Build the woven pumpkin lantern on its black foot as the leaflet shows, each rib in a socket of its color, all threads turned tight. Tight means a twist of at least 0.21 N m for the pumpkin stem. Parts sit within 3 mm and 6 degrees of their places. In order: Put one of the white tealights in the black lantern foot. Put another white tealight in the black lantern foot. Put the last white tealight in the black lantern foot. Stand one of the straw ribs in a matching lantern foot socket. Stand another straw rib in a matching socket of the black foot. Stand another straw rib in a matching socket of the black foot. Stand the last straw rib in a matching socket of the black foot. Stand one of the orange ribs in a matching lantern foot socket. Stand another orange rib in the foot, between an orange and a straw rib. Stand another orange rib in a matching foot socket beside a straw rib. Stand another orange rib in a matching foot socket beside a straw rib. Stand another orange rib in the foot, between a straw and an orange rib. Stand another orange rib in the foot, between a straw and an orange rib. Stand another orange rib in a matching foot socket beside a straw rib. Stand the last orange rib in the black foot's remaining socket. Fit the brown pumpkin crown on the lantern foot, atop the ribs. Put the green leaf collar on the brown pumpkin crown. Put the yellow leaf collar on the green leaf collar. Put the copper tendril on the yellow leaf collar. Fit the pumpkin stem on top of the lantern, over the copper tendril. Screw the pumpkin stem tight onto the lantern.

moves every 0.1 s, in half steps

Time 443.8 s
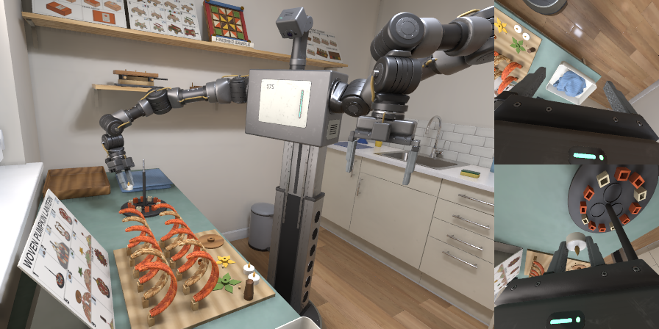C514 R373615549537591482536504593034e401518579 L575542398500600500579500439110e632460416

R479498514510526490500
hold
hold
hold
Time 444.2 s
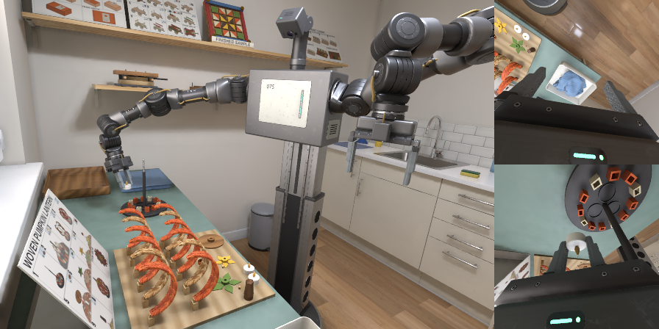C514 R372614550538591482542501591034e401519573 L575542398500600500579500439110e632460416

B500500499
B500500489
B500500471
R499500504 L497500500 B500500455
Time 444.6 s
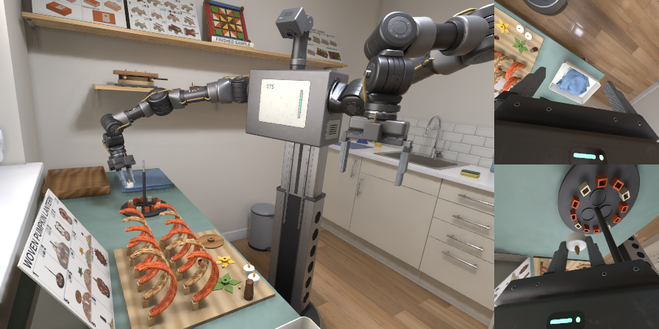C514 R372614559537591480547500588034e402519578 L568542396500600500576500435110e628461414

B500500452
R498504506 B500500462
B500500479
R504496495
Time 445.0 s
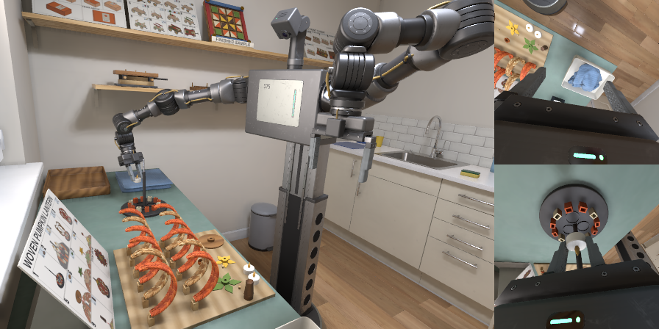C514 R373615577535591476555501584034e406519596 L553541397500600500570500428110e612460406

R505494491 L509502495
hold
hold
hold
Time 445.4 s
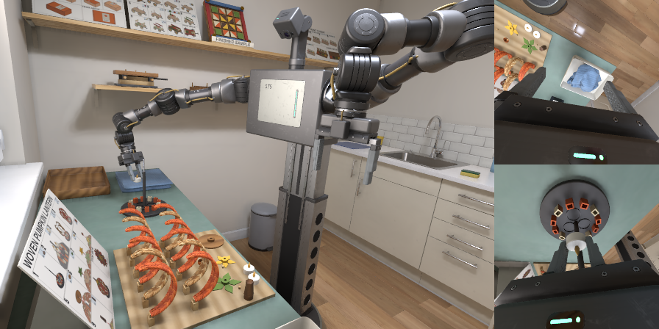C514 R374614575535591477554501584034e406519595 L554542396500600500570500429110e613460407

R501520498
R509538492500498500500
R516560482500496500500
R519572482
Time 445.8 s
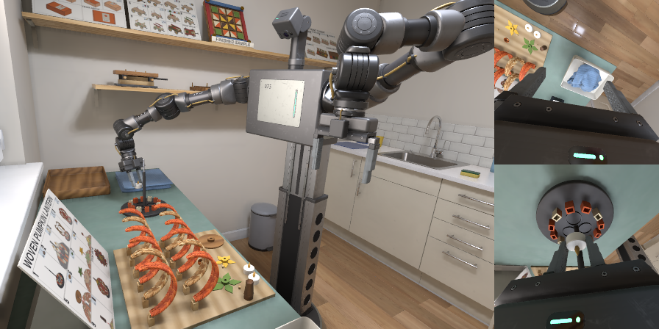C514 R376624573536591477553500585034e407524592 L554542397500600500570500429110e613460407

R520578485
R515572491500500500500
R509556495
R505538497
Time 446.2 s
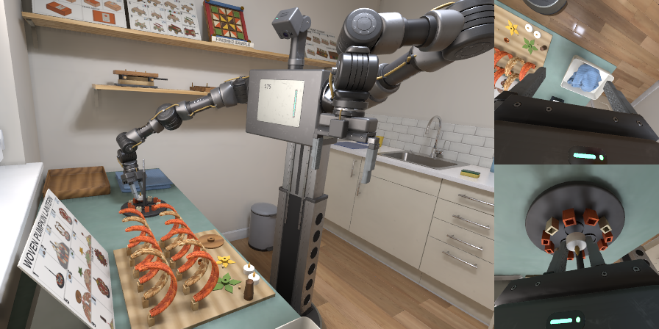C514 R379637571536590477553500585034e410536585 L554542397500600500570500429110e613460407

R502522497
R502514497
R500506500
hold
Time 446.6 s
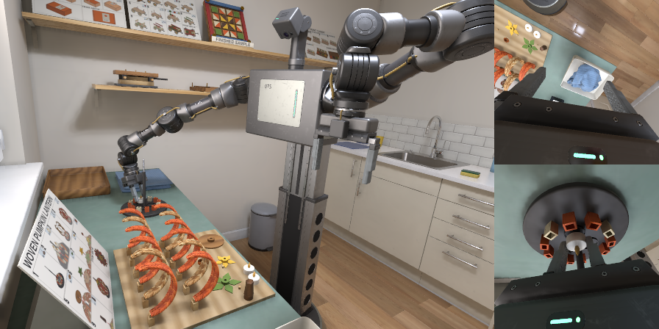C514 R379639571536591477553500585034e412540583 L554542396500600500570500429110e613460407

hold
hold
R500506500
R498514499499502502500
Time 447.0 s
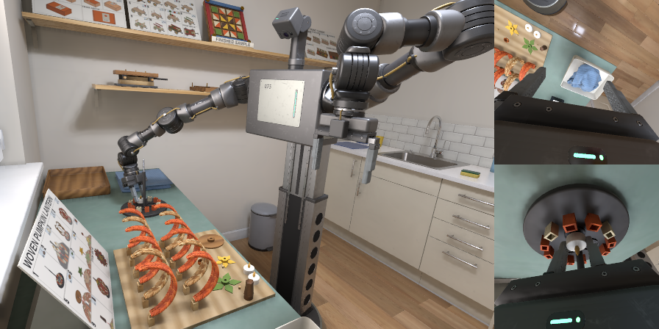C514 R379640571536591477553500585034e412540583 L554542397500600500570500429110e613460407

R500520500
R499518502
R499512502
hold
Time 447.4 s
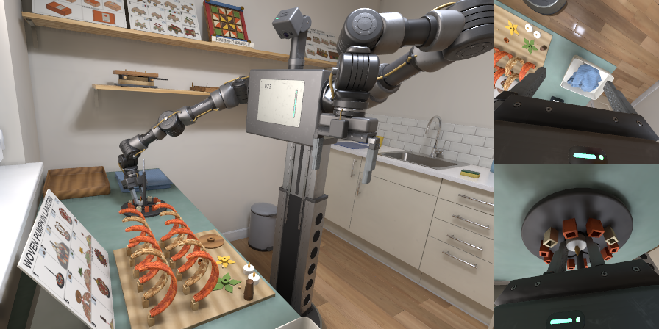C514 R379643571535591477554501584034e414544581 L554542397500600500570500429110e613460407

R500504500502500501500
hold
hold
R500504500500500500510
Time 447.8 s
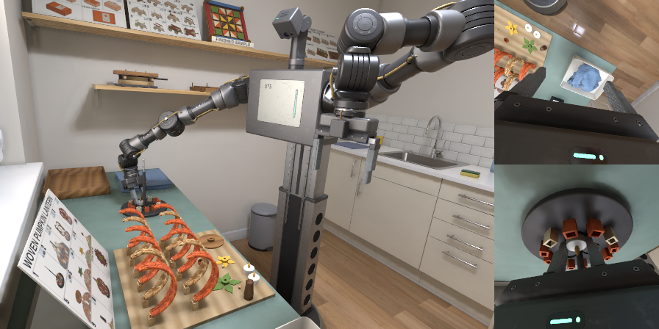C514 R379643571535591477554501584034e414544581 L554542397500600500570500429110e613460407

R500504500500500500508
hold
hold
R500494500
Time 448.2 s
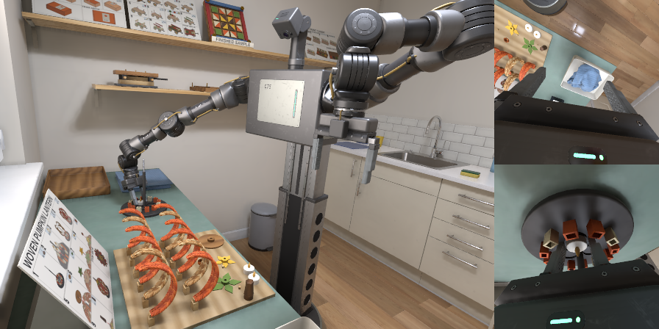C514 R379644571535591477554501584042e414544581 L554542397500600500570500429110e613460407

R500476500
R499454502
R497426500
R495402503
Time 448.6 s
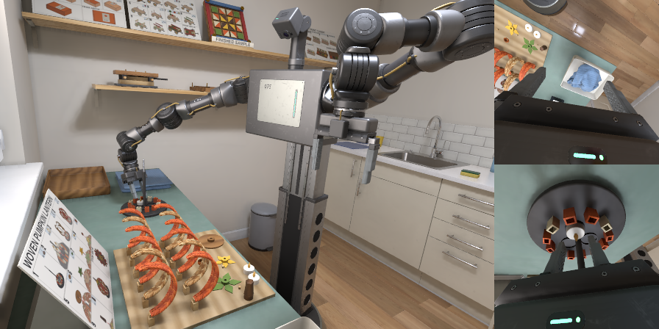C514 R378633571535591477554501584042e410535586 L554542396500600500570500429110e613460407

R489378507
R489368511500500500507
R487364507
R486364505e492404539
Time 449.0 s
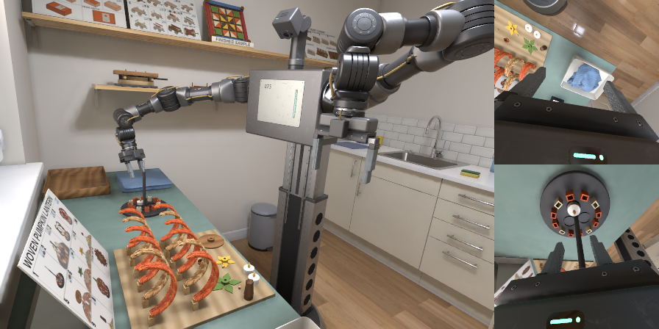C514 R375606573534591477554501584049e406516601 L554542397500600500570500429110e613460407

R486366489e494402518
R488378470500504497500e494412501
R490412431501508498500e491440475
R501456399501512498500
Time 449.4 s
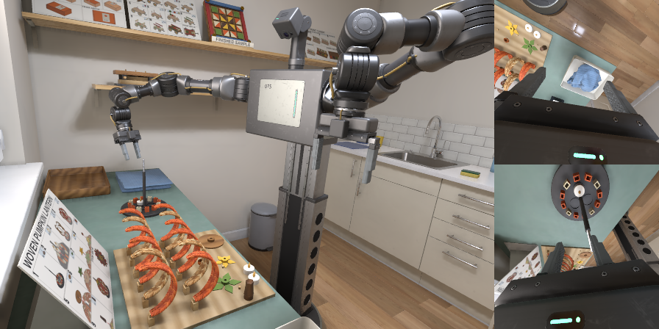C514 R373585564533591476557501582049e405499603 L554541397500600500570500429110e613460407

R522492378501514498500
R544514379500516500500
R570522392500514500500
R590520405500514500500
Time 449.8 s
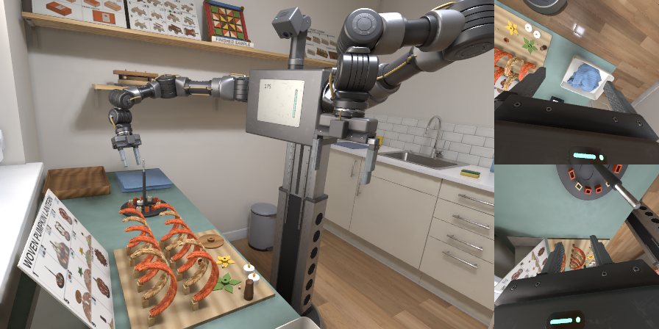C514 R382587543531591474564500577049e404501599 L554542396500600500570500429110e613460406

R606518420499514502500
R614516429497512500500
R621516440498510499500
R622516448498510499500
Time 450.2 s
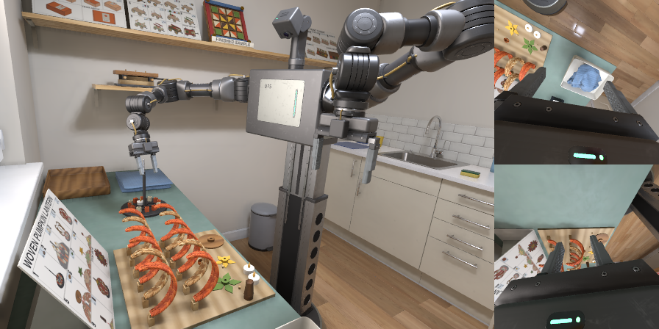C514 R408591527528591471571500571049e405507602 L554542397500600500570500429110e613460406

R624514449498510499500e501520493
R622512448498510499500e497520475
R621508440498512499500e493518451
R614506432498512499500
